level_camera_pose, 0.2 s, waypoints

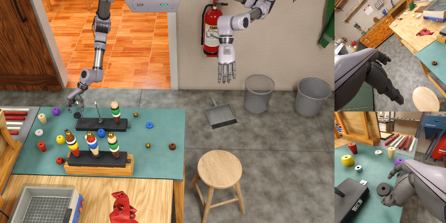R -609 1448 1374, 7 86 -50, -100 5 -5, 36, tips 15 11 124, 24 81 126, 5 43 74, -11 40 66, -27 38 59. L 205 1048 1208, 0 100 0, 6 0 100, 96, tips 15 12 123, 26 -105 124, 5 -106 125, -16 -106 122, -40 -102 103. Base. Camera 1482, -3 73 68, 100 5 0
R348862593507586450400505495036t500500500i500500500m500500500r500500500l500500500 L551762552500600500506500600096t500500500i500500500m500500500r500500500l500500500 B500500500

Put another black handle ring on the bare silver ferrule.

R348867591507586450400505495036r500499499
